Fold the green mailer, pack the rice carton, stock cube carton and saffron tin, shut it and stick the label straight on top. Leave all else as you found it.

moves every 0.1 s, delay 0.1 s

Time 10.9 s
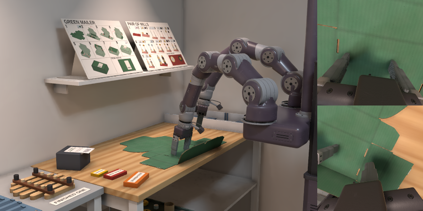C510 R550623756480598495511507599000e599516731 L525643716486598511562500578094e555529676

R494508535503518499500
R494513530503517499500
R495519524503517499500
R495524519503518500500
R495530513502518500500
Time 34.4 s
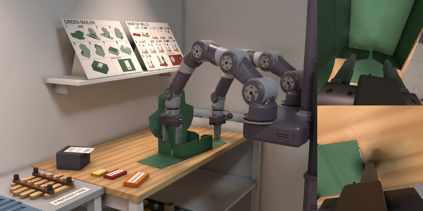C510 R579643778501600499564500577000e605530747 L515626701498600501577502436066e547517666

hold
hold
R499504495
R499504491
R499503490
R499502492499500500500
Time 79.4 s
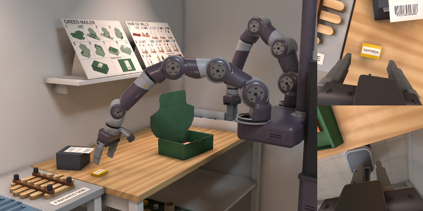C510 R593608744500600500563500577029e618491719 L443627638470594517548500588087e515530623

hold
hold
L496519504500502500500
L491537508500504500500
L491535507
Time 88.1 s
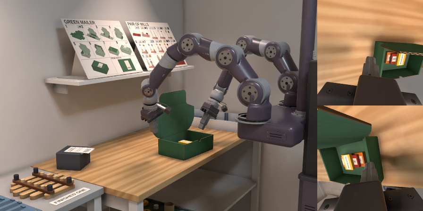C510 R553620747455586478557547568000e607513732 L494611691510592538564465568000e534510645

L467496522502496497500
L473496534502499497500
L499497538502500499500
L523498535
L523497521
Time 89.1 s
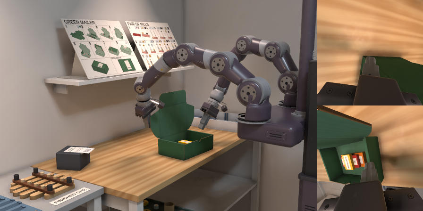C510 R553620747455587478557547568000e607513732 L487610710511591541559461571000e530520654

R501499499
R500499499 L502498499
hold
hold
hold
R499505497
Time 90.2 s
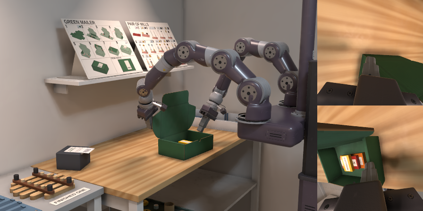C510 R551623745454586478557547568000e605516732 L491611706511588547558456569000e531517650

L526508492502498505500
L530505497499498507500
L532501506497498509500
R501508499 L532498513495498511500
L527495519495498511500
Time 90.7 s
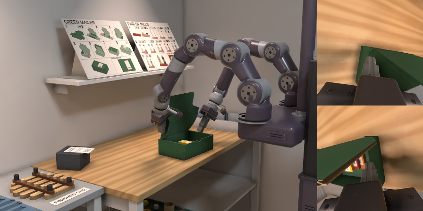C510 R551623745454586478556547568000e605516732 L505614703498586550559460570000e541510649

L519494523497498510500
L512496528497499509500
L504496530497500508500
L497496528498500505500
L493498522
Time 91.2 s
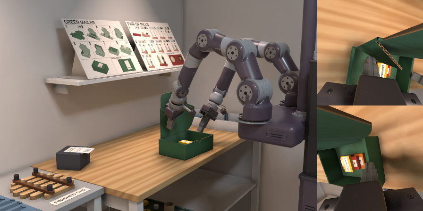C510 R551623745454586478556547568000e605516733 L513612714480588543562478575000e552506658

L494499514
R500506498 L498498505
R500496498 L511498489501501496500
R502485501 L524499475502502492500
R510474514503499498500 L528499465503503489500
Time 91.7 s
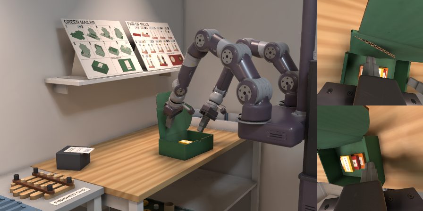C510 R551623745455586478557547567000e605515732 L513612719481589542562478575000e551506661

R518471529504499495500 L525500461502503488500
R516477541505499493500 L508504461502503488500
R508485548505499493500e503499508 L489510466502503488500e471506485
R494490548e497513519 L479520479502504487500e480505495
R481493545 L479528492502503488500
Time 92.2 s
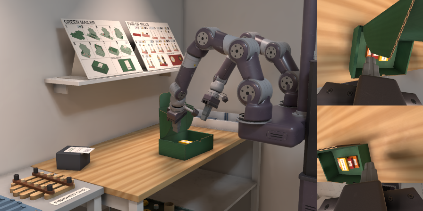C510 R557611762462591483559537571000e610509735 L519613700502588547560461570000e548505648

R470495536499500501500 L488520497501502492500
R463496522498500502500 Le488506502
R465496494
R471497472 L502499498
R482497476
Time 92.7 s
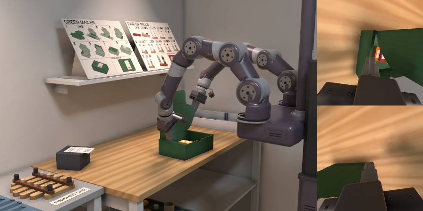C510 R541609776463591481559539571000e603521742 L514621698513587548557453568000e538513648

R494499490500500501500
hold
hold
hold
hold
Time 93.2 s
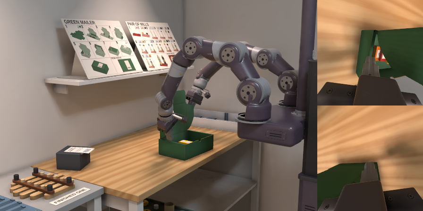C510 R536608770462591482559539571000e600520739 L514621698513587548557453568000e538513648

R501499499
hold
hold
L502505500
R503499498 L503511501
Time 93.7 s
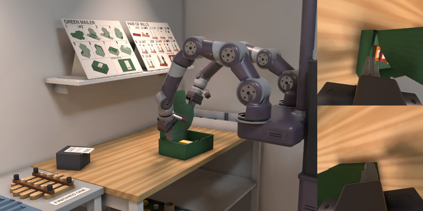C510 R536608770462591482559539571000e600520739 L514621698513586548557453568000e538513648

R511502494499501504500 L502511501
R520505489498503509500 L501508501
R521508483499503509500 L502508500
R517509481502503506500 L502510500
R512508476504503502500
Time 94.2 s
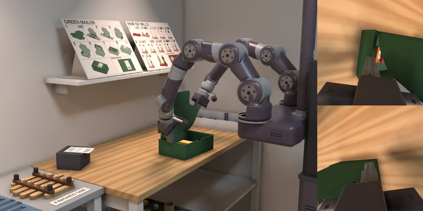C510 R543610765452586481557546568000e605516738 L514625698513586549557453567000e537516649

R507505471507502499500
R499501468510502498500 L502510500499500500500
R492498467511502497500
R485496471511502497500
R481495478511502498500
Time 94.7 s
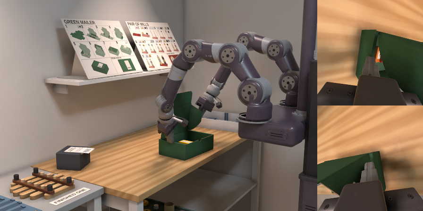C510 R545612751451587497560536572000e606508726 L514625698514586549557452567000e537517649

R475495485510501498500
R471496492509500498500
R472497499
R476498503
R484499504500500500500
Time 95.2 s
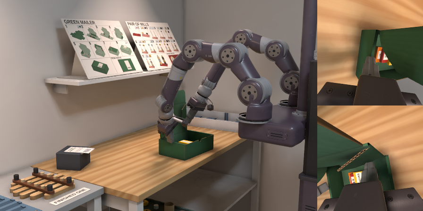C510 R534611744454588514563521575000e597506717 L514625698514586549557452567000e537517649

R492499502500499499500
R500497496499496496500
R506495490499494492500
R510495488499492488500
R512493487498491486500
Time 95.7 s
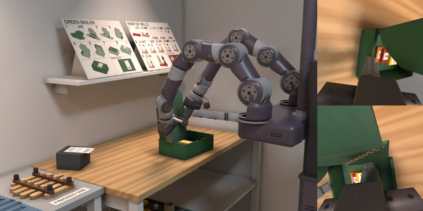C510 R532609743460591511560517578000e593504717 L514625698514586549556452567000e537517649

R510490488500489486500
R506486489503487490500
R503483490505485494500
R499481491507484497500
R496479492508483498500
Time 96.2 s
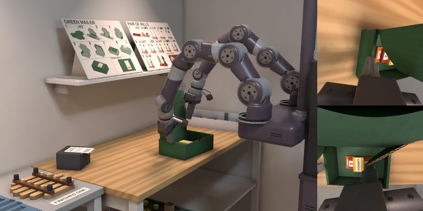C510 R537603737477597508544503590000e595500713 L514625698514586549556452567000e537517649

R495477492508483498500
R495477493508484498500
R495478493508484498500
R494478493508483498500
R494478493507483498500
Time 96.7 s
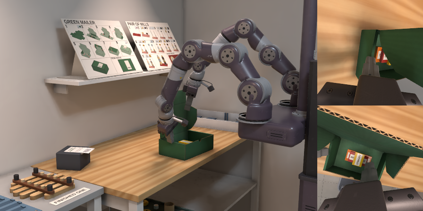C510 R534591733476596516513487598000e598493706 L514625698514586550556452567000e537517649

R494478494507484499500
R494477494508484499500
R494478493508484498500
R494478494508484498500
R492480495508483498500
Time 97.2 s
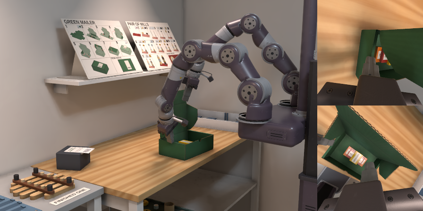C510 R531579729473594523482472594000e603488701 L514625698514586550556452567000e537517649

R490482497508483499500
R486484498508484499500
R480484500510486500500
R475485502512487502500
R472488504513487503500
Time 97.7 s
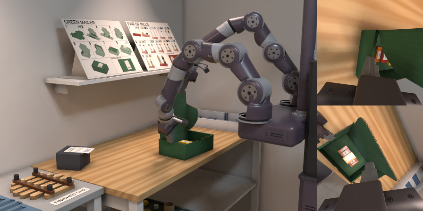C510 R525569727467590529454458578000e604487698 L514625698514586550556452567000e537517649

R470491506513487503500
R470492507512487503500
R470500509510488502500
R472516515507493501500
R478523515503497501500
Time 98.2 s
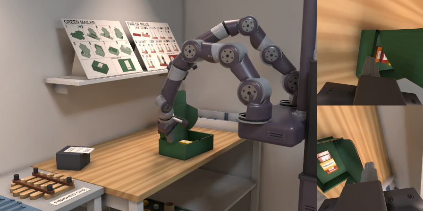C510 R509564729455580538440441554000e597492697 L514625698514586550556452567000e537517649

R489514509
hold
L502510500
hold
hold
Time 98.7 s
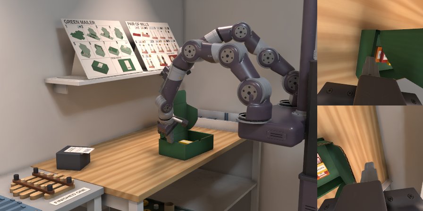C510 R503570733453579539439439550000e592498699 L514625698514586550556452567000e537517649

R499501501
R499501502
R499501502
hold
hold
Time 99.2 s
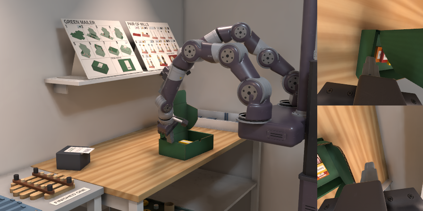C510 R502570733453579539439439550000e591498699 L514625698514586550556452567000e537517649

R515500487 L502511500
R530501474 L502512500
R537503468499500499500
R539509467497500497500
R539516467496500495500
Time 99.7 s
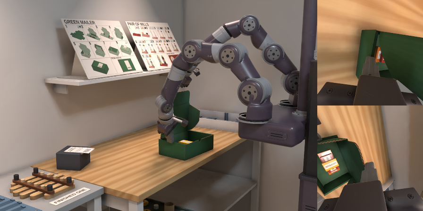C510 R515571723453579539439439551000e599491695 L514625698514586550556452567000e537517649

R539521467495500494500
R537527469494500492500
R533532472492500490500
R530536475491500489500
R527540477491500489500
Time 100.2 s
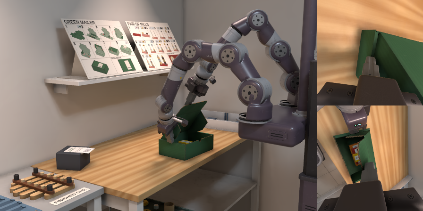C510 R535584706464588530432453556000e605486689 L514625698514586550556452567000e537517649

R523545480490501488500
R520548483489500488500
R515549488489500488500
R512548491490500489500
R509546493491500490500
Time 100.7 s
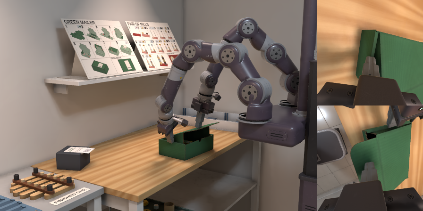C510 R546609697484598513425479563000e595494689 L514625698514586550556452567000e537517649

R508544494492500491500
R507540495493500493500
R507536495495500495500
R507530495497500496500
R508528495
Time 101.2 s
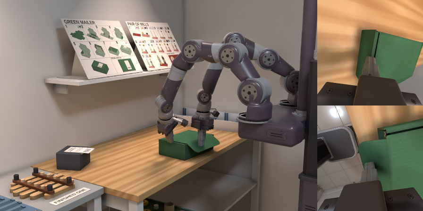C510 R550629694498600502423497564000e583509692 L514625698514586550556452567000e537517649

R503522499498500498500
R500517502
R496504505
R492491508
R488478511
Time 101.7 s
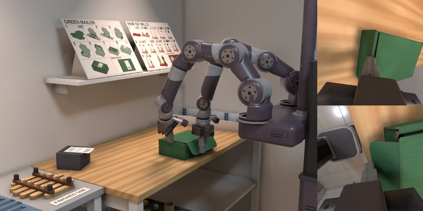C510 R551635693500600500423500564000e579515693 L514625698514585550556452567000e537517649

R487470512
R486469511501500502500
R486471511
R485478512502500503500
R484487513
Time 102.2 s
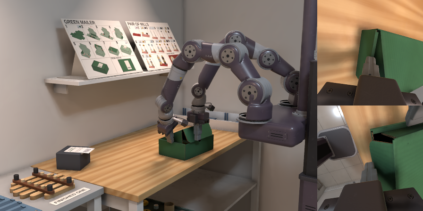C510 R545620698499600501423499564000e584507695 L514625698514586550556452567000e537517649

R487495511
R491499508
R494500504
hold
R498500502
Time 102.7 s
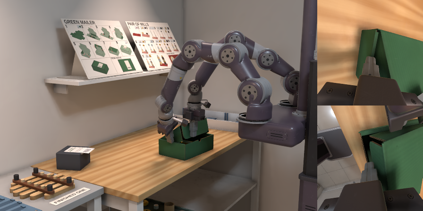C510 R541618702498600502423497564000e584507696 L514625698514586550556452567000e537517649

hold
hold
R507488493505500505500
R517474485510500508500
R520462481511500509500
R517457484510499509510
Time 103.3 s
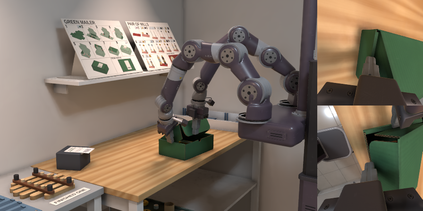C510 R544613699491599509424488563000e589500692 L514625698514586550556452567000e537517649

R505456496510499508500
R491459509510500507540
R478472520509500506500
R470487526507500504540
R467502528505500502540
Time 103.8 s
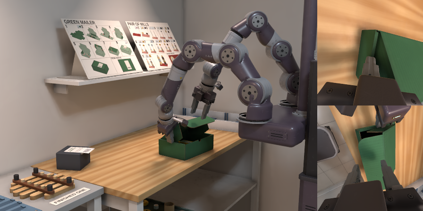C510 R544592699476593527427464558050e603487686 L514625698514586550556452567000e537517649

R471514524504500501515
R488528509504499501500
R506541495504499501500
R512548491504500501500
R509549493505500502500
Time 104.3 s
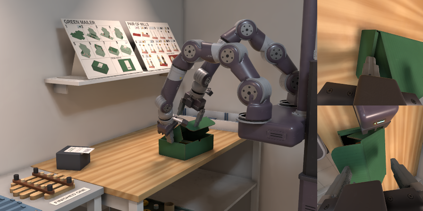C510 R535602706474590534427458555094e593497687 L514625698514586550556452567000e537517649

R503544498504499503500
R498536502503499503500
R495521505500500500500
R494506506497501498500
R493495508495501496500
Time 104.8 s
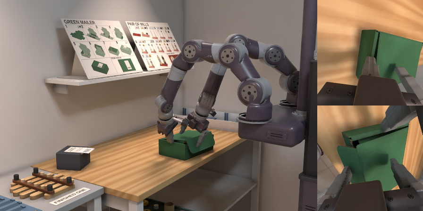C510 R536623704471587539428453552094e584511684 L514625698514586550556452567000e537517649

R492488509492501494500
R491483510489501493500
R489481511488501492500
R487483511487501492500
R486485511486501493500
